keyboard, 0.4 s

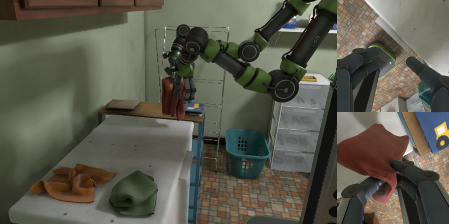R 47 374 1466, 5 100 7, 59 -9 81, 0, tips 0 -10 147, 12 4 148, -12 3 148. L 64 345 1059, 0 100 0, -47 0 88, 40, tips 0 29 145, 12 -28 147, -12 -28 147. Base. Camera 1496, 1 36 93, 100 -2 0

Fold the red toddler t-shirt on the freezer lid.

R> a1 r1 w6 e2 j1 L> d2 f1 w8 i2 q1 z16 thumb 0 12 0 index 0 -11 0 middle 0 -10 0
